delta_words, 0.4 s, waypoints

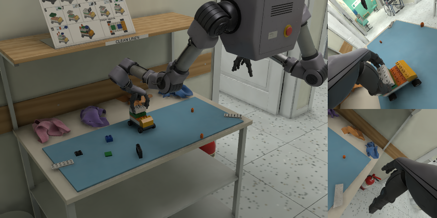R 416 697 1847, 1 100 0, -61 0 80, 96, tips 15 -12 123, 26 105 124, 5 106 125, -16 106 122, -40 102 103. L -136 819 1667, -1 100 0, -82 -1 -57, 57, tips 15 -11 124, 24 -84 125, 5 -83 125, -12 -43 56, -27 -36 55. Base. Camera 935, -1 44 90, 100 1 0

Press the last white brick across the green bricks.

R right 0 L left 2 down 5 away 1 tipaway 0 close 15t503461490i498519497m500520495r500500500l500500500 B500500500
